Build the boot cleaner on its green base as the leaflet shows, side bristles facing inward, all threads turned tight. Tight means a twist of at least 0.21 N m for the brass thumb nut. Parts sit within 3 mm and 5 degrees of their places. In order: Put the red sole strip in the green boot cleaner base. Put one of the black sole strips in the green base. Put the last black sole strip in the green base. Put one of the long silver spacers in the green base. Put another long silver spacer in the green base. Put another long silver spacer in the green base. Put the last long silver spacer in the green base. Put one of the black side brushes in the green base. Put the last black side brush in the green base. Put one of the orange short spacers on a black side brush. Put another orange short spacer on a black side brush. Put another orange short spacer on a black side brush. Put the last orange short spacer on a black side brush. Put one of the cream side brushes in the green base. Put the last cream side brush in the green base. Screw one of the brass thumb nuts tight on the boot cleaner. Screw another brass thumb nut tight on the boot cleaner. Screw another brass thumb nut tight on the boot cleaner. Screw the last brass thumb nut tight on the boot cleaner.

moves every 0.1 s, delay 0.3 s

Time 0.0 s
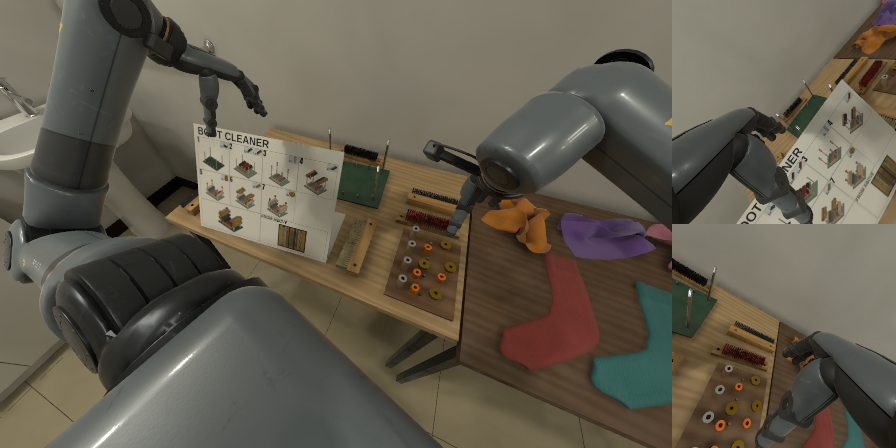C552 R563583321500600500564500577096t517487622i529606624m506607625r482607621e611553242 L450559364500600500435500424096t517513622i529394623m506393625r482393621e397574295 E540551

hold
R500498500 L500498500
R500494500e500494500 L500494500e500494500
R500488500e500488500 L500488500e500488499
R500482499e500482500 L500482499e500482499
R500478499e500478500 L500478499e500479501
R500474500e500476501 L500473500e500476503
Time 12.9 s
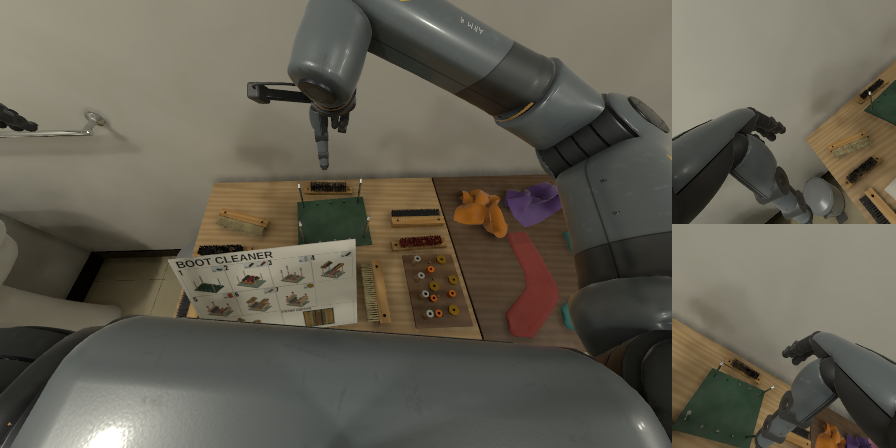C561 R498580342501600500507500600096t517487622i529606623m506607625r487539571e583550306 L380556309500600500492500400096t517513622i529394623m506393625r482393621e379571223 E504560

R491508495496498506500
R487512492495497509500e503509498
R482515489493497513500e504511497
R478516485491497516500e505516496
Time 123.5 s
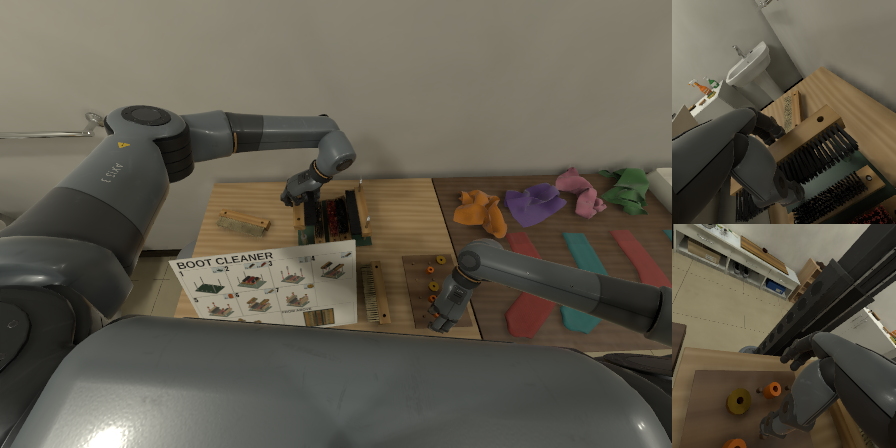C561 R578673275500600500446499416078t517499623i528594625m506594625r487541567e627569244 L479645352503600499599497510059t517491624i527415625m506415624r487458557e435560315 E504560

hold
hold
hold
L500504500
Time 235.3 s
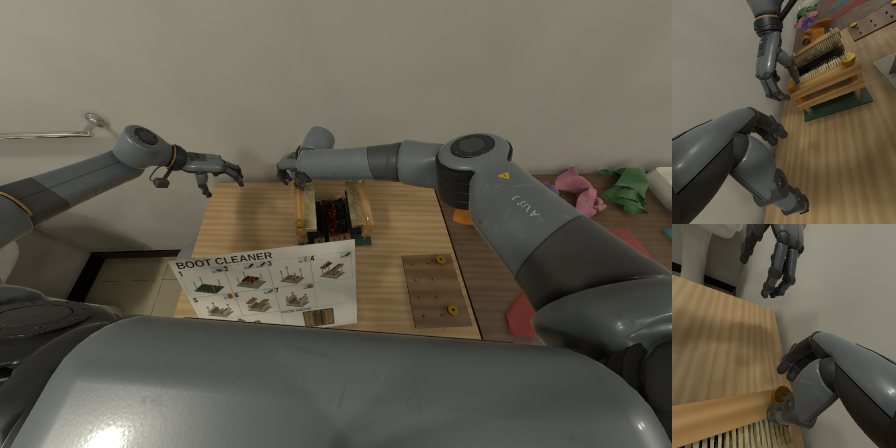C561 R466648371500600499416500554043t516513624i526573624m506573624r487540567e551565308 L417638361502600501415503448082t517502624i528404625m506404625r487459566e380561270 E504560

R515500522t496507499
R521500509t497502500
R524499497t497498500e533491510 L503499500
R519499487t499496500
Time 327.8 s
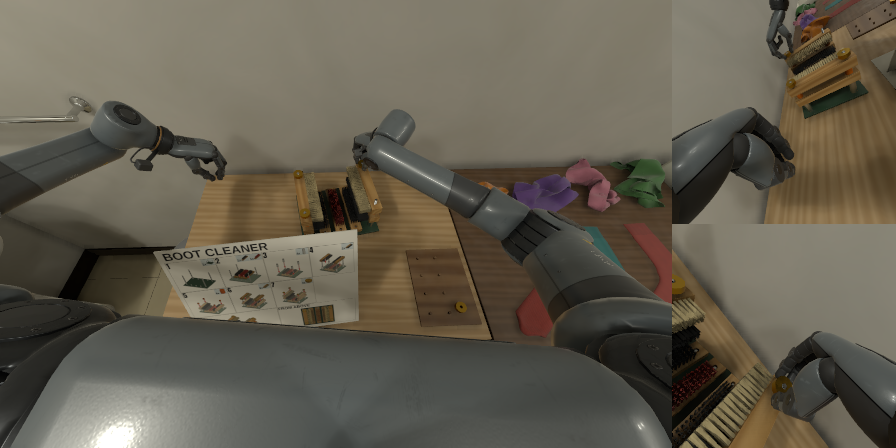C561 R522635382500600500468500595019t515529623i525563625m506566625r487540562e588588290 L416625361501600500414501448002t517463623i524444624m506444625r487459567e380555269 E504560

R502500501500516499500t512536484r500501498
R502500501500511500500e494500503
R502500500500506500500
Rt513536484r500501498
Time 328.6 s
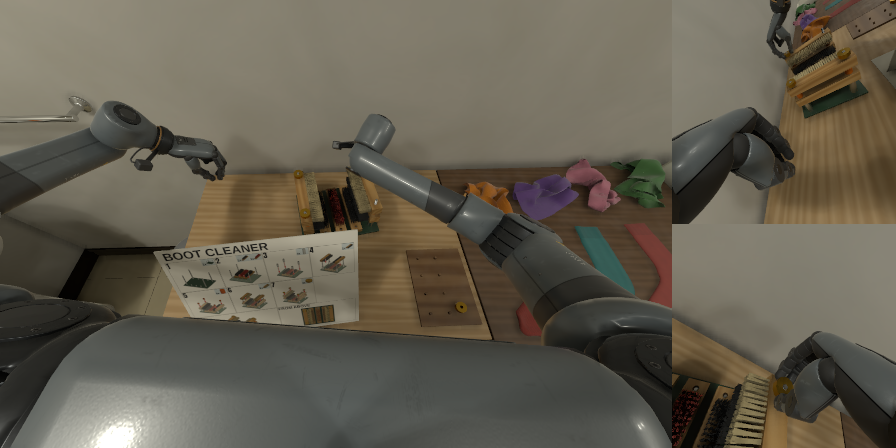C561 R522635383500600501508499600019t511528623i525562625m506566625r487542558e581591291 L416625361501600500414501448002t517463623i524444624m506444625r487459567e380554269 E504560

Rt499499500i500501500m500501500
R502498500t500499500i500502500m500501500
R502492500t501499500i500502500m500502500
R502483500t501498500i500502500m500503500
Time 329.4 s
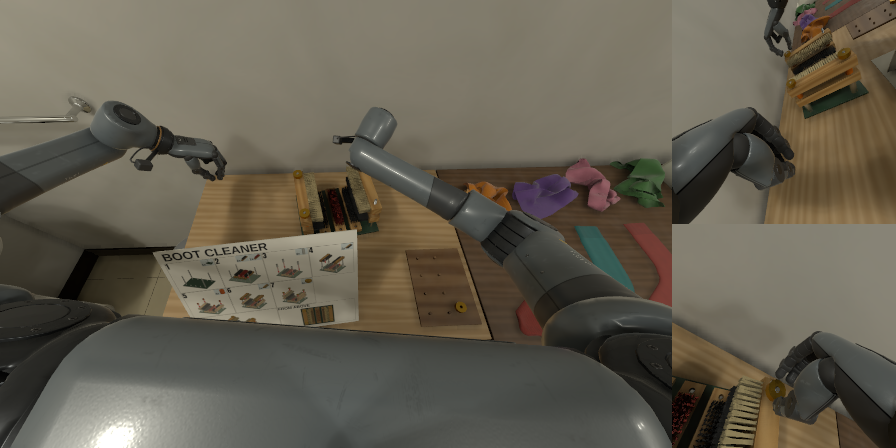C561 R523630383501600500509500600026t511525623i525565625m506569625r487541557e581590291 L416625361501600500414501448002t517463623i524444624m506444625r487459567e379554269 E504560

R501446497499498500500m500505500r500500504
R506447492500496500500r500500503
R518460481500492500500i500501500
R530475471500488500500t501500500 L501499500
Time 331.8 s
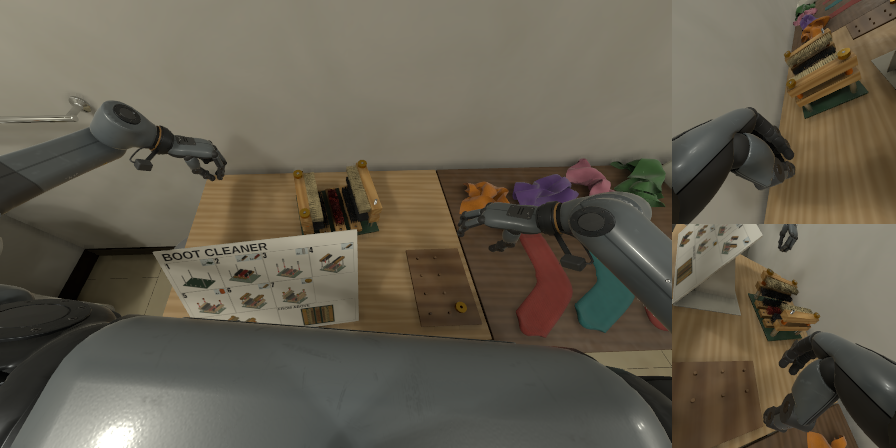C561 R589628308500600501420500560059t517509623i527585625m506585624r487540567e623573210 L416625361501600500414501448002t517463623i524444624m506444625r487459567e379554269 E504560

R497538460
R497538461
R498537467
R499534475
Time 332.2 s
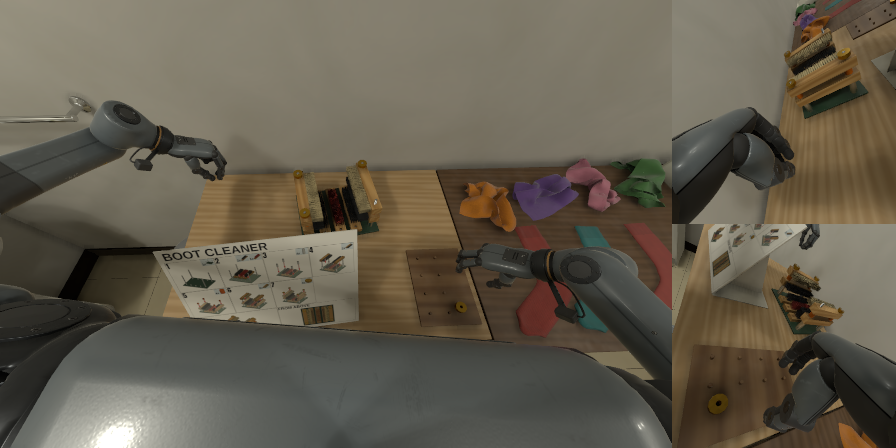C561 R590644291501600500419500558059t517509623i527585625m506585624r487540567e616574195 L416625361501600500414501448002t517463623i524444624m506444625r487459567e380554269 E504560

R499526487
R500518496
R500509500
hold
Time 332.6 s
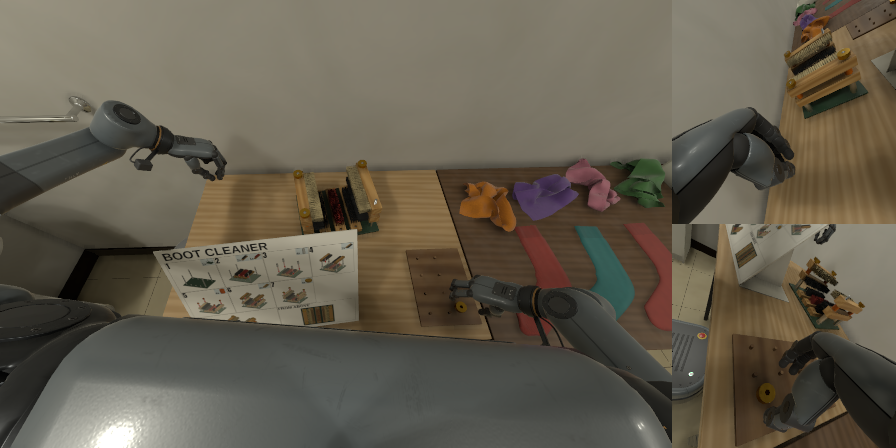C561 R589660278501600500419500558059t517509623i527585625m506585624r487540567e610574186 L416625361501600500414501448002t517463623i524444624m506444625r487459567e380554269 E504560

hold
hold
hold
R500505500t500504500i500497500m500497500
R500510501500500501500t500506500i500495500m500495500
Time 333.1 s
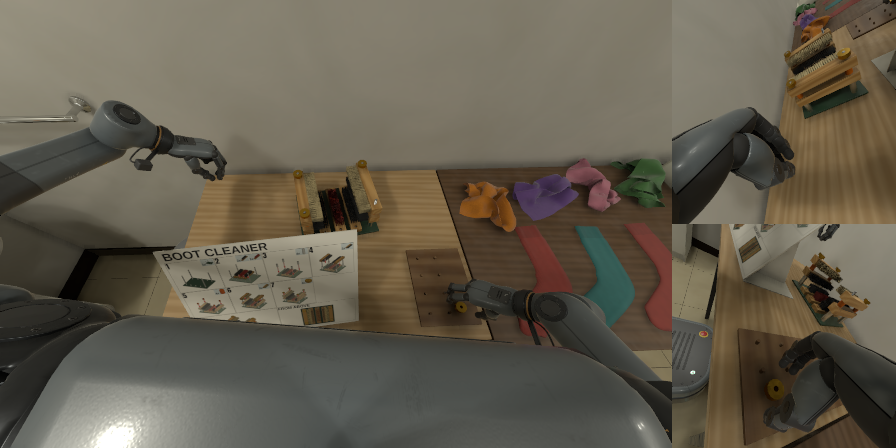C561 R589663278501600500419501558059t517509623i527585625m506585624r487540567e609576187 L416625361501600500414501448002t517463623i524444624m506444625r487459567e379554269 E504560

R500512501
R500510500t500505500i500495500m500495500
Rt500504500i500495500m500495500
Rt500504500i500495500m500495500
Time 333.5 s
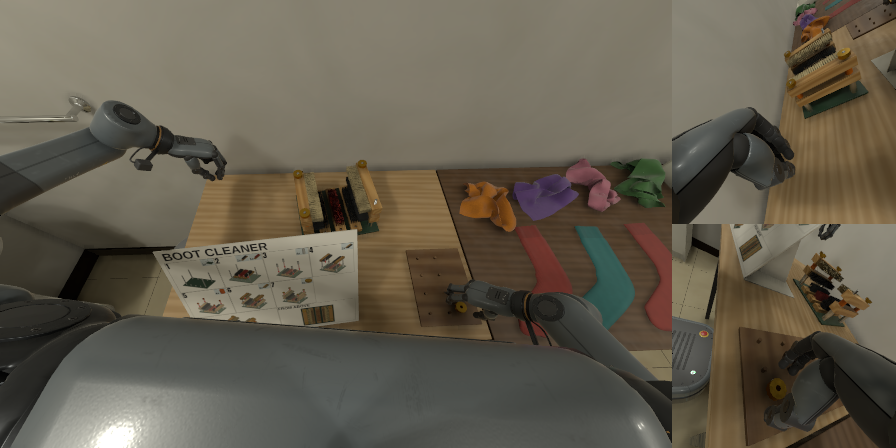C561 R589665278500600500419500558054t517512623i527582625m506583624r487540567e609577187 L416625361501600500414501448002t517463623i524444624m506444625r487459567e380554269 E504560

Rt500504500i500495500m500495500
Ri500495500m500495500
R500500500t500503500i499495500m500495500
Rt500503500i499495500m500495500
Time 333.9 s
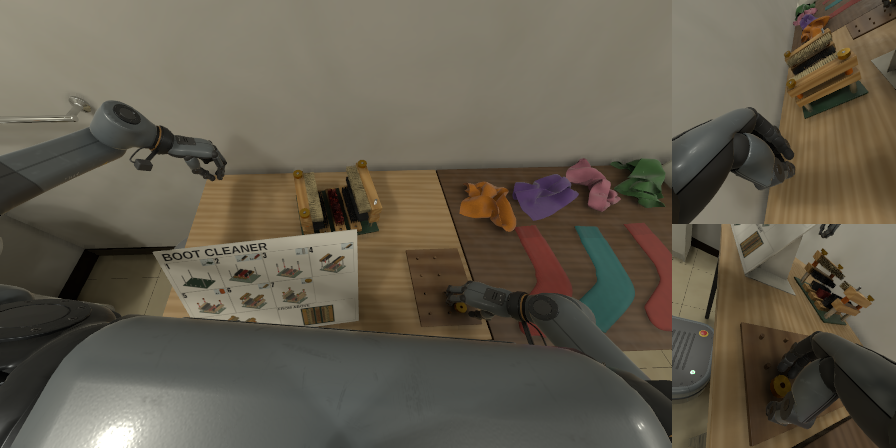C561 R589667278500600500419500558043t517517623i526576625m506576624r487540567e609578188 L416625361501600500414501448002t517463623i524444624m506444625r487459567e379554269 E504560

Rt500504500i499495500m500495500
Ri499494500m500495500
Rt500504500i499494500m500495500
Rt500504500i499494500m500495500
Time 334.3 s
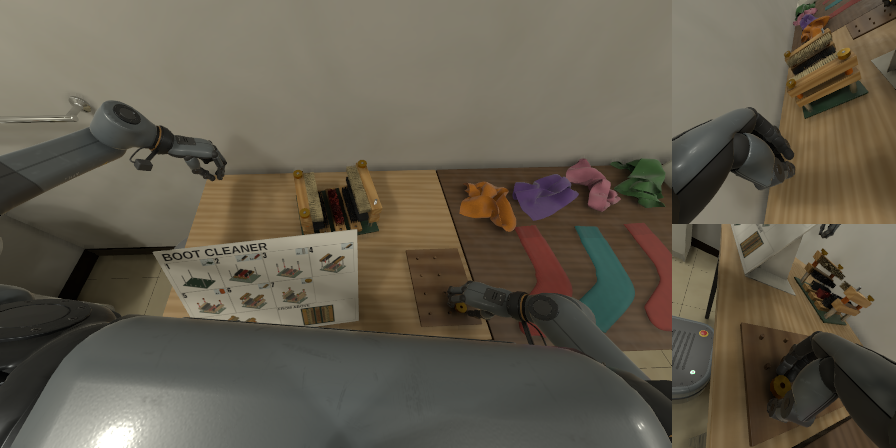C561 R589667278500600500419500558033t517520623i526570625m506570624r487540567e609578188 L416625361501600500414501448002t517463623i524444624m506444625r487459567e379554269 E504560

Ri500499500m500495500
R500499500t500499500m500495500
R500493500500498500500t500502500i500497499m500499500
R498486502500497500500t501515496i499489497m500495497r500500499
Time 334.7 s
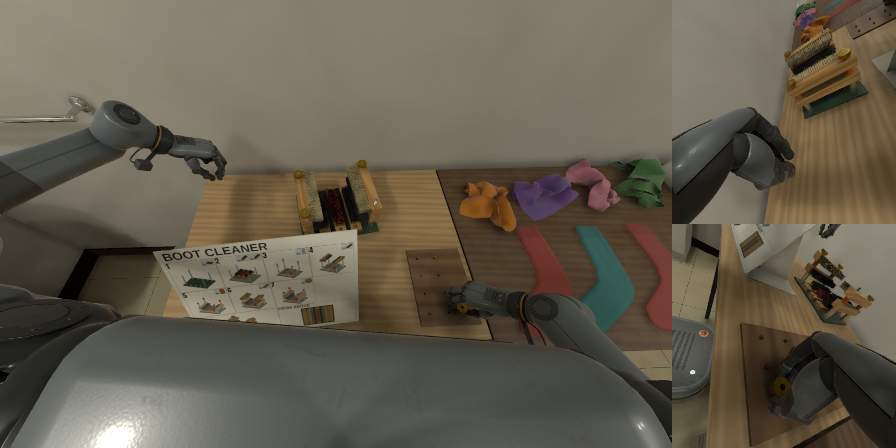C561 R589667278500600500419500558024t517524623i525565625m506564624r487540567e609578188 L416625361501600500414501448002t517463623i524444624m506444625r487459567e380554269 E504560

R492476510500494500500t502529491i499484495m500489494r500500497
R485469518500491500500t503533488i499483494m500487493
R478469527500488500500t504535487i498481493m500486493r500500497
R473472533500487500500t505536486i498480492m500485493r500500497
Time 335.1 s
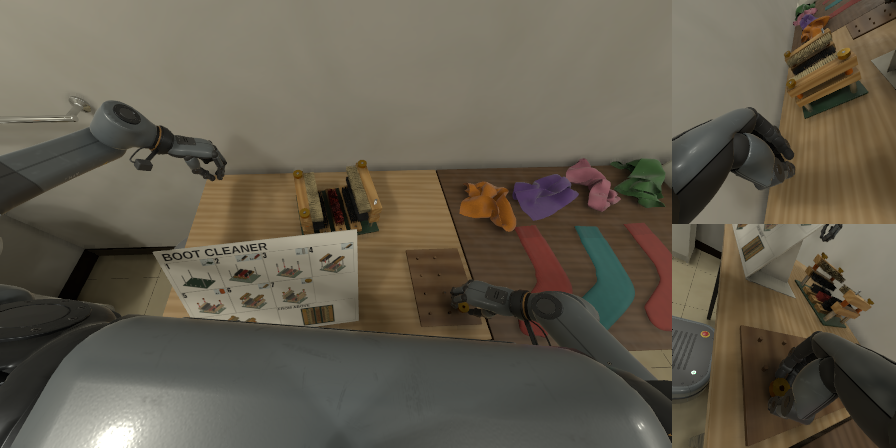C561 R589664278500600500417500556022t517523624i525563625m506562625r487540566e610577188 L416625361501600500414501448002t517463623i524444624m506444625r487459567e379554269 E504560

R470476536500488500500t506535486r500500497
R468479537500488501500r500500497
R468480538500488501500
R468481539500488501500r500501497
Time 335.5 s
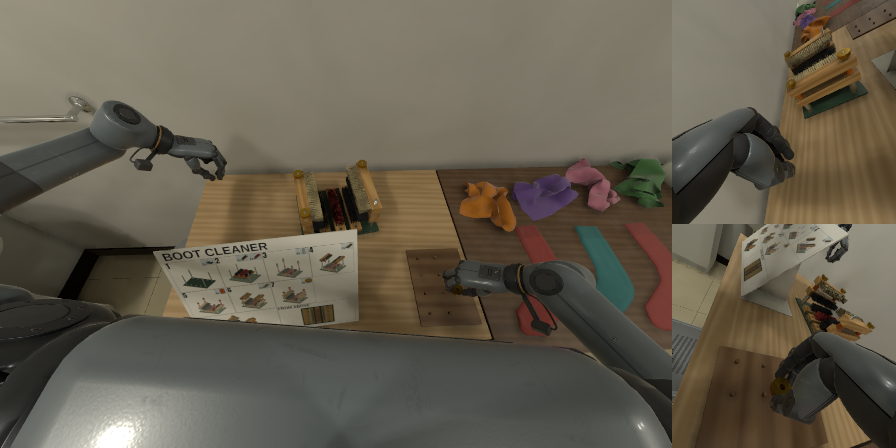C561 R580652289500600500409500542019t515526623i525563625m506561624r487540563e616577198 L416625361501600500414501448002t517463623i524444624m506444625r487459567e380554269 E504560

R467482538500489500500
R467483538501489500500
R467482539501488501500r500501499
R467482539501488501500
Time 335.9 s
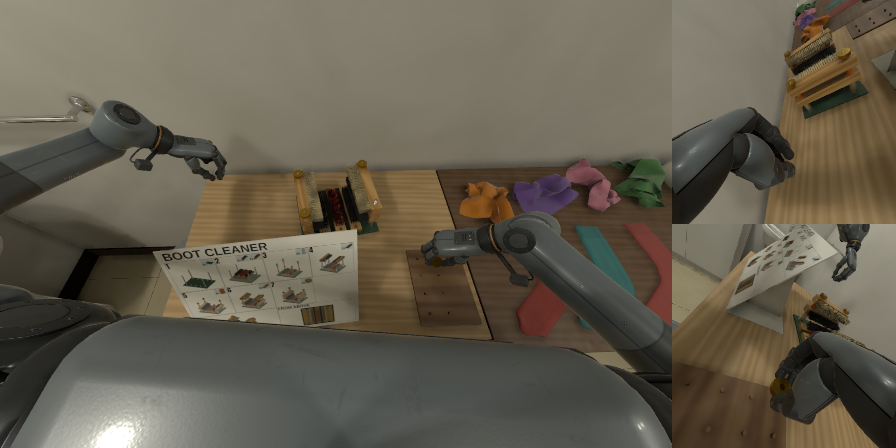C561 R567644304500600500403500525019t516526623i525563625m506561624r487540559e621583220 L416625361501600500414501448002t517463623i524444624m506444625r487459567e379554269 E504560

R467482539500488500500
R467483538500488500500t506535486r500501499
R467483538501488501500
R467485537501489501500
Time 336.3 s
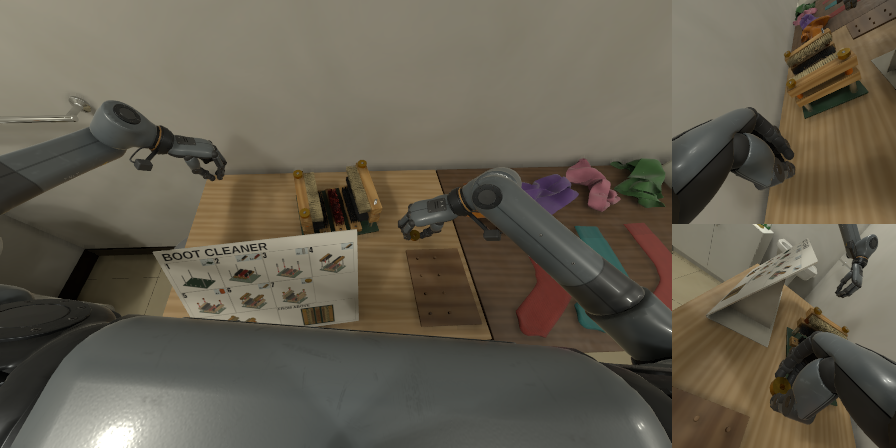C561 R553637321500600500400500508019t516526623i525563625m506561624r487542557e618590244 L416625361501600500415500448002t517463623i524444624m506444625r487459567e379554269 E504560

R471488533501489500500
R476492528500490500500
R484497519500493500500
R491502510501496500500
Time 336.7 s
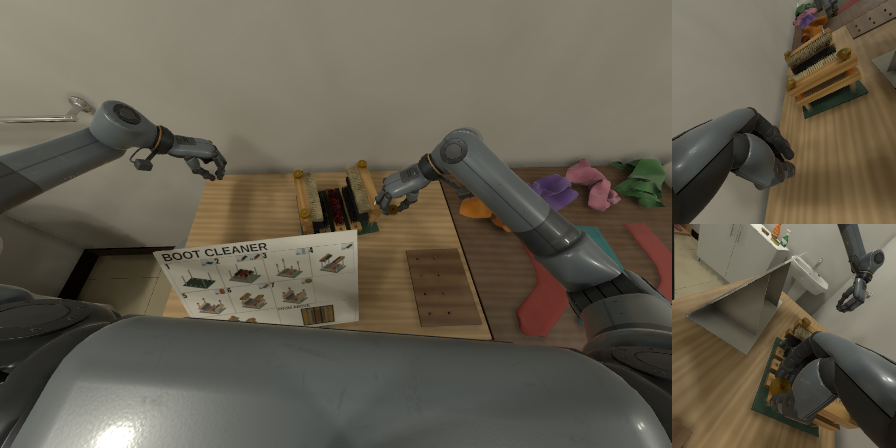C561 R539630337500600500400500491019t516526623i525563625m506561624r486543557e608591268 L416625361501600500415500448002t517463623i524444624m506444625r487459567e380554269 E504560

R497503503
hold
hold
hold
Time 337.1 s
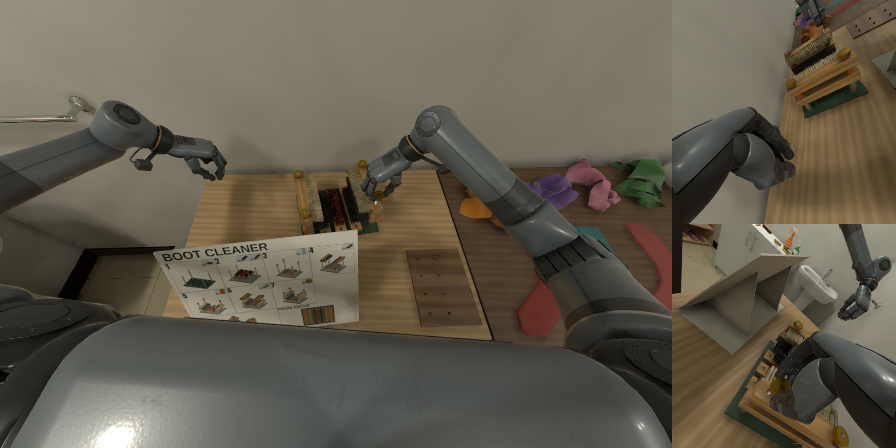C561 R532629346500600500402500479019t516526623i525563625m506561624r486543557e600590279 L416625361501600500414501448002t517463623i524444624m506444625r487459567e380554269 E504560

hold
R500500501499500500500
R500500501497500500500t507535485
R499501500496500500500
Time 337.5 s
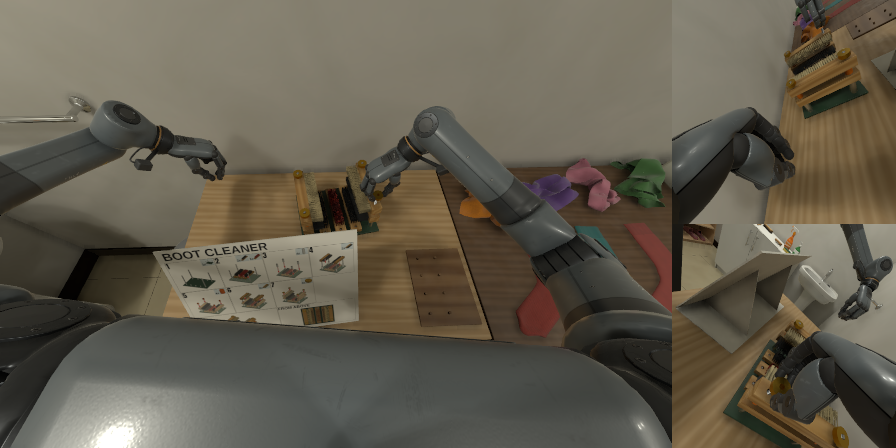C561 R531629346500600500402500479019t516526623i525563625m506561624r486543557e599590280 L416625361501600500414501448002t517463623i524444624m506444625r487459567e379554269 E504560

R499501500496500500500
R499501500496500500500
R499501500497500500500
R500503500498500500500
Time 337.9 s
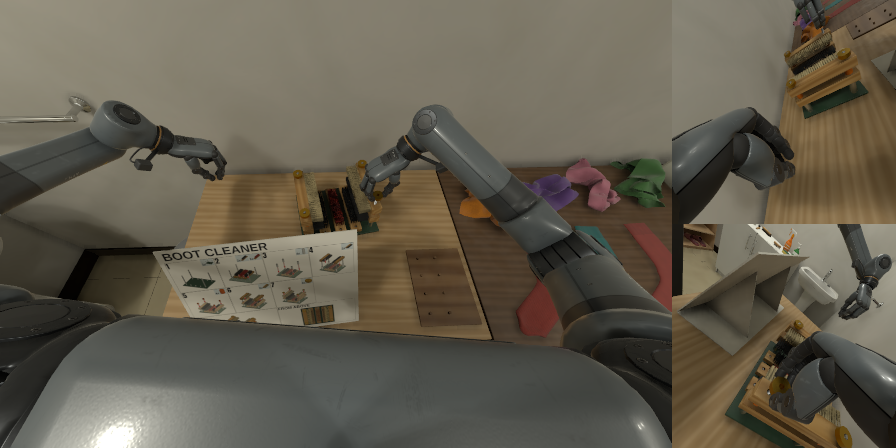C561 R531630346500600496402500479019t518526623i525563625m506561624r486543557e598590281 L416625361501600500414501448002t517463623i524444624m506444625r487459567e379554269 E504560

R500505500
R500506500
R500506500
R500505500
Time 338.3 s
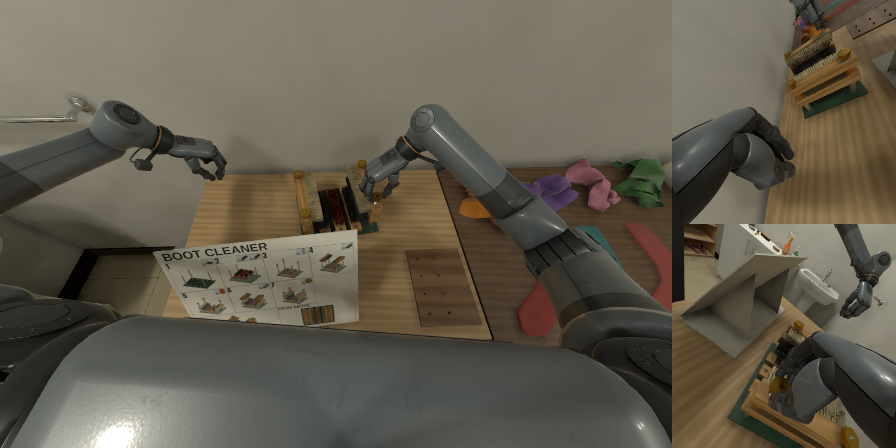C561 R531631346500600492402499479019t518527623i525564625m506561624r486543557e597589282 L416625361501600500414501448002t517463623i524444624m506444625r487459567e380554269 E504560

R500505500t504534486i498478491m500487494
R500504500
hold
hold
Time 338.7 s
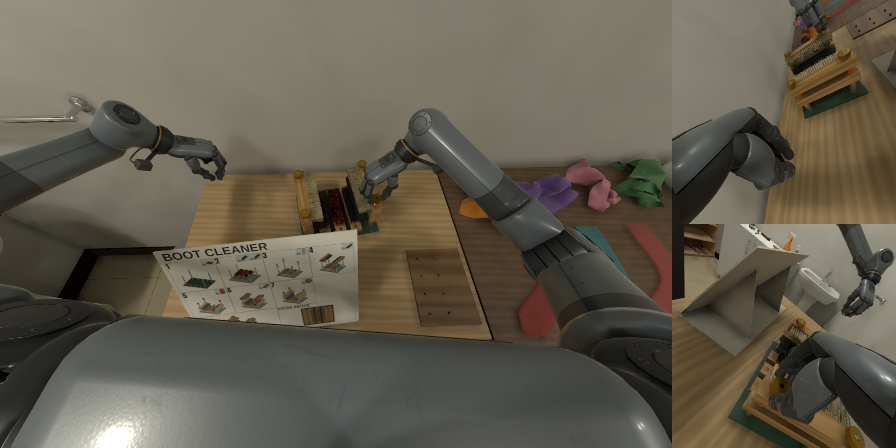C561 R531633346500600492402499479019t518527623i525564625m506561624r486543557e596590282 L416625361501600500414501448002t517463623i524444624m506444625r487459567e380554269 E504560

R500500500t502522493i499486495m500492496
R500499500t500504499i500498499m500498499
Rt500499500i500501500m500501500
Rt500499500i500501500m500501500
R497501499504499500500t500499500i500502500m500502500
R494502496508499500500t500498500i500502500m500502500
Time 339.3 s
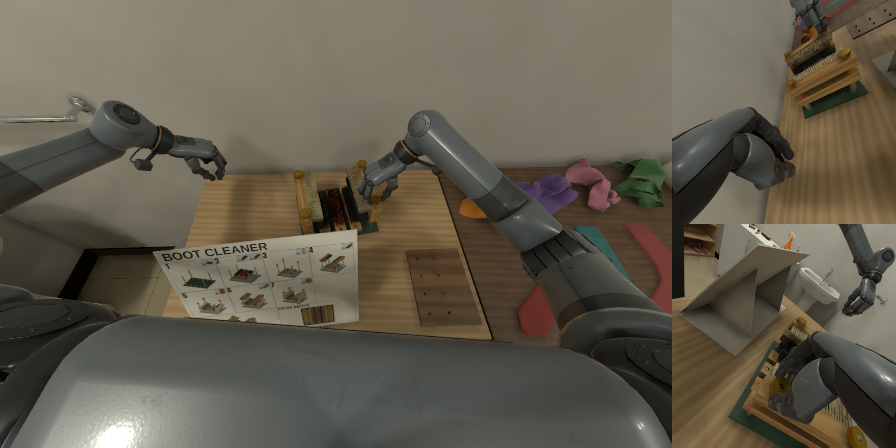C561 R531634346500600492402499479021t518525623i525565625m506562624r486543557e596590282 L416625361501600500414501448002t517463623i524444624m506444625r487459567e379554269 E504560

R492502489506499500500t500494500i501508500m500508500r500499503
R491501482502498500500t499496500m500509501r500498506
R486501483500497500500r500497507
R480500489500497500500t500503499r500499506
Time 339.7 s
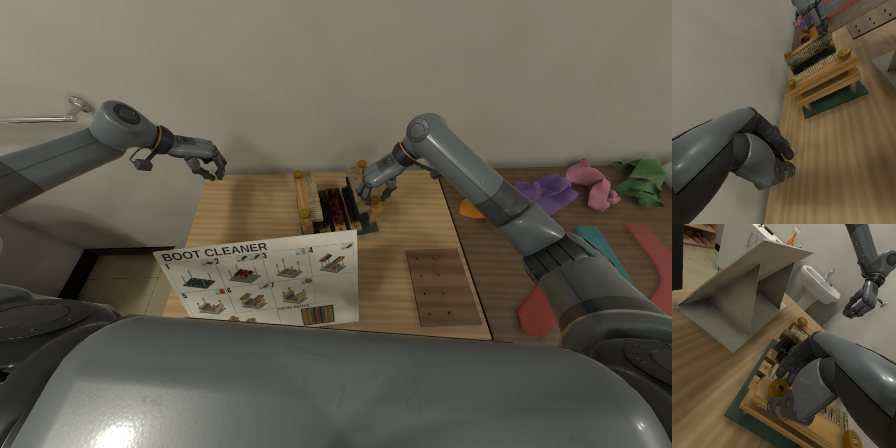C561 R529634345501600499402500478029t518520624i525567625m506564624r486543557e597591280 L416625361501600500414501448002t517463623i524444624m506444625r487459567e379554269 E504560

R477500500500497500500t500506500r500500504
R478500511500497501500t498509500r500500503
R488500521500497501500t495510500i500499500r500500502
R499500527501497500500t493508499
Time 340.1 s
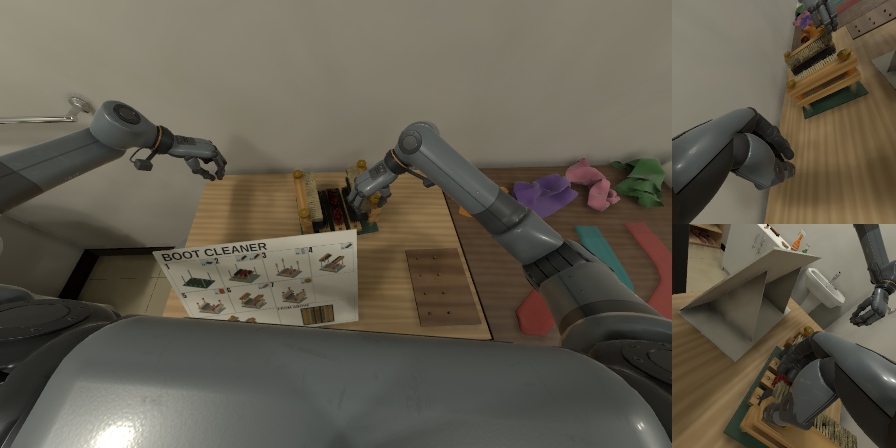C561 R523634340501600500403501475044t519512624i526574625m506572625r487540564e597593279 L416625362501600500414501448002t517463623i524444624m506444625r487459567e379554269 E504560

R513502521500496500500t491501499 L499502502
R522502510t494497500 L501500501
R524500497501497500500t497497500
R520499487501497500500t500496501 L503498499
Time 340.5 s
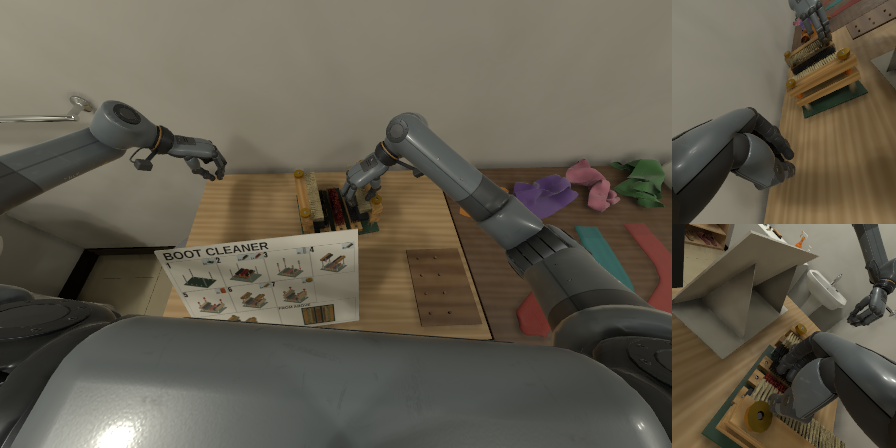C561 R521634347501600500404501471031t518525623i526573625m506573625r487540567e592592285 L416625361501600500414501448002t517463623i524444624m506444625r487459567e380554269 E504560

R510499482500497500500t503496501
R500500479499497500500t505498501
R490500481499497500500t506501500 L498500499
R482500485500497500500t505504500
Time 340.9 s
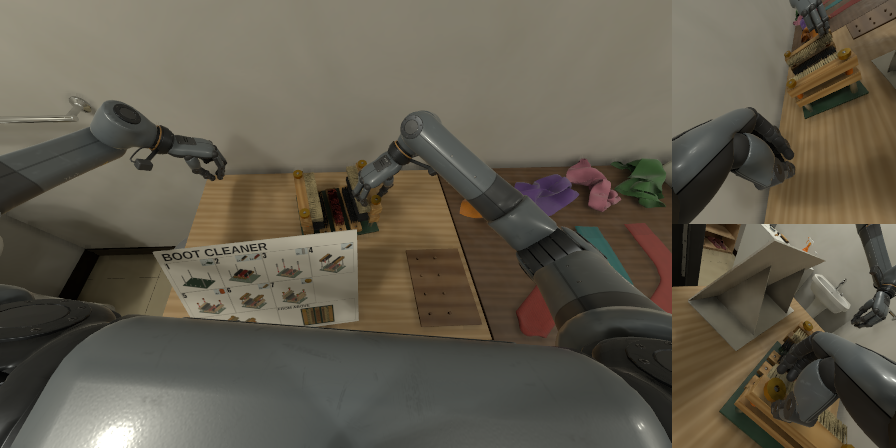C561 R529634346500600501406501467036t512520623i526573625m506573625r487540567e595590283 L416625362501600500414501448002t517463623i524444624m506444625r487459567e379554269 E504560

R476500494500498500500t503507499
R475500504500498500500t501509499
R482499517500497500500t498510499
R494500525500496500500
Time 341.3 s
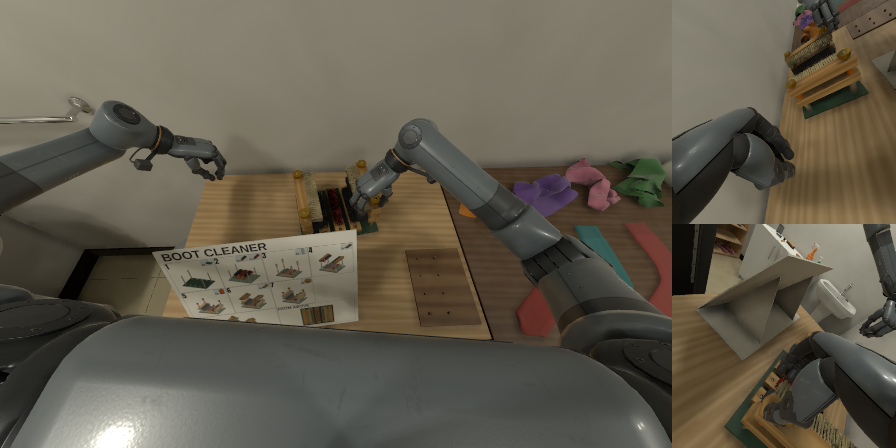C561 R525635339501600500407501463043t520513624i526573625m506573625r487540567e596592280 L416625361501600500414500448002t517463623i524444624m506444625r487459567e379554269 E504560

R508501523t494500500
R519501514500497501500t494496500
R524500503500497500500t495493501
R522500493500497500500t497493501
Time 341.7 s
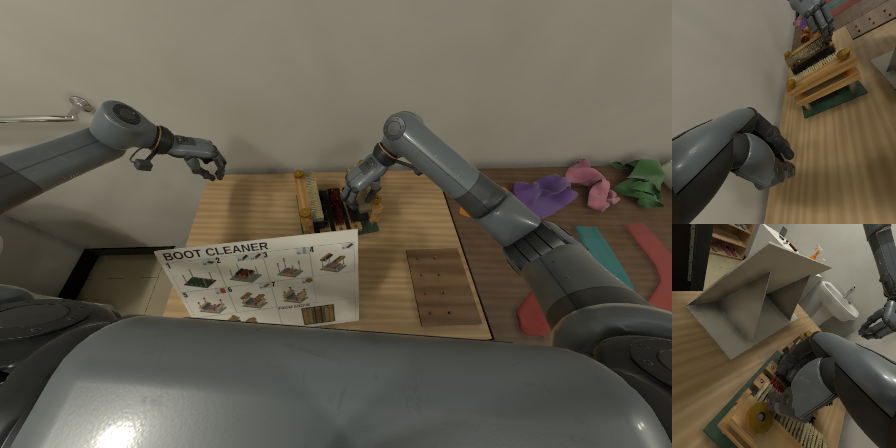C561 R521634346501600500409501459029t521527623i526573625m506573625r487540567e591591286 L416625361501600500415501448002t517463623i524444624m506444625r487459567e380554269 E504560

R515500484500497500500t500493501 L502499500
R507500479500498500500t503496501
R496500479500498500500t505499500
R486500482500497500500t506503500 L499500498
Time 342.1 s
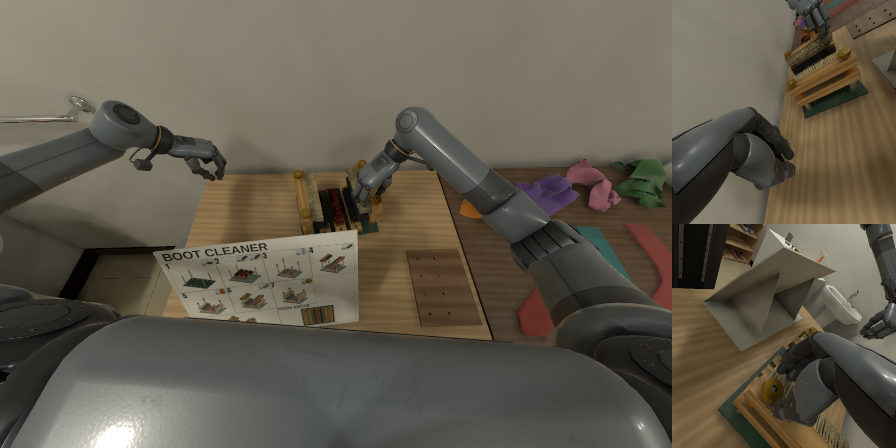C561 R529635346501600500410501456036t512520623i526573625m506573625r487540567e592589286 L416625361501600500415501448002t517463623i524444624m506444625r487459567e379554269 E504560

R477500490500497500500t505506500
R474500500499497500500t503509500
R478500512500497500500t498510499 L498500500
R487499523500497501500t496509499 L497501501500499500500
